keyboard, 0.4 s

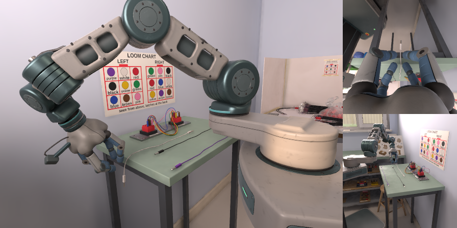R -190 253 514, 35 85 39, -12 -37 92, 28, tips 0 -23 157, 23 0 157, 0 23 157, -23 0 157. Base. Camera 1120, -1 22 98, 100 4 0

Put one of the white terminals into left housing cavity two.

> d5 f41 w8 k1 j1
